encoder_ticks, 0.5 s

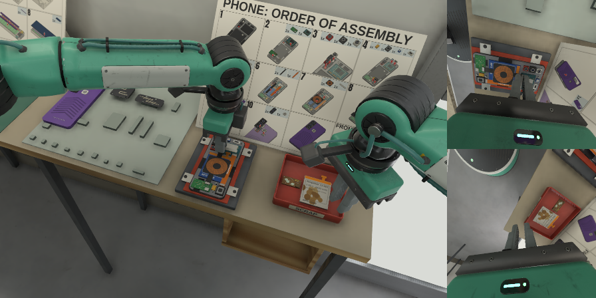R joints 127 82 -112 129 -77 98 -66, 401 -393 110, 0 0 -100, 92 39 0, 13. L joints 101 -9 -100 68 104 -83 -31, 571 -188 45, 0 0 -100, 96 -28 0, 6. Torso joints 527. Camera 97 -178 594, 64 -2 -77, 2 -100 5
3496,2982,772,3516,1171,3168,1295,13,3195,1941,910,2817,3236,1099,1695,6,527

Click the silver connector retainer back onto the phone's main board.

3496,2982,772,3515,1171,3168,1294,13,3186,1937,907,2811,3229,1104,1682,0,527
